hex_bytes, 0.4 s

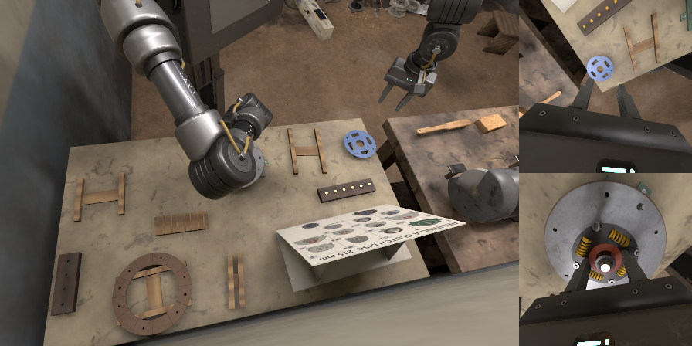R -10 819 470, 0 100 0, -82 0 57, 56. L 436 569 537, 0 100 0, -86 0 51, 43. Base. Camera 878, 8 89 45, 100 -9 0

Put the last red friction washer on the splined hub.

8008008008008008005AA8008008008008008009CF800800800
